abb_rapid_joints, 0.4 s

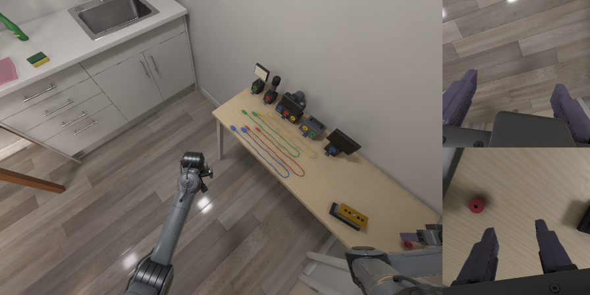R joints 1 21 98 76 -29 -97 -50, 31 -748 103, 1 0 -100, 32 95 0, 47. L joints 12 -6 -28 82 11 -96 18, 462 35 85, 0 0 -100, 0 -100 0, 94. Torso joints 626. Base. Camera 220 -13 878, 42 -9 -90, -22 -98 0
T_ROB_R: MoveAbsJ [0.9,20.6,98.4,75.8,-29.3,-97.2,-49.9], vmax, fine, tool0;
T_ROB_R: g_MoveTo 46.8;
T_ROB_L: MoveAbsJ [12.4,-5.6,-28.5,82.4,10.6,-96.0,18.4], vmax, fine, tool0;
T_ROB_L: g_MoveTo 94.0;
Set_torso [626.3];
Set_base [0.0,0.0,0.0];

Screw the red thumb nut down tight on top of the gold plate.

T_ROB_R: MoveAbsJ [-4.2,29.7,99.0,60.7,-17.7,-90.7,-39.4], vmax, fine, tool0;
T_ROB_L: MoveAbsJ [12.5,-5.5,-28.5,82.4,10.6,-96.1,18.4], vmax, fine, tool0;
